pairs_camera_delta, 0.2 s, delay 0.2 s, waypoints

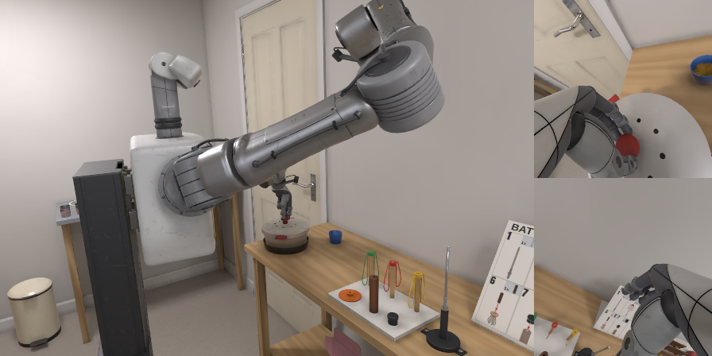R 303 -143 893, 5 97 22, 94 -12 32, 104, tips 9 -10 133, 25 112 135, 7 113 135, -11 113 131. L 79 166 1565, -2 100 0, -30 -1 -96, 28, tips 15 -28 134, 26 -72 135, 7 -72 135, -11 -43 66. Base. Camera 643, -5 -97 -22

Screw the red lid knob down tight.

R: position x=+0 y=+0 z=+1 | L: position x=+1 y=+2 z=+0 rotation rx=+2.2 ry=+48.2 rz=+10.7 grip=-15 thumb thumb_x=+1 thumb_y=-16 thumb_z=-4 index index_x=-1 index_y=+8 index_z=-2 middle middle_x=+0 middle_y=+7 middle_z=-2 ring ring_x=+0 ring_y=-2 ring_z=-5 | base forward=+0 left=+0 turn_left=+0.0
